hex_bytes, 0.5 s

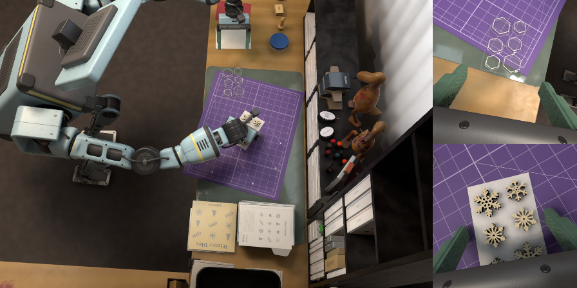R 155 1527 669, 27 86 43, 84 1 -54, 102. L 104 1431 971, 2 82 -57, -100 0 -3, 96. Camera 1550, 3 93 37, 100 -3 0

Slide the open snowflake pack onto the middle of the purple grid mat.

87A7F770E8008008000828008008008008008001F8
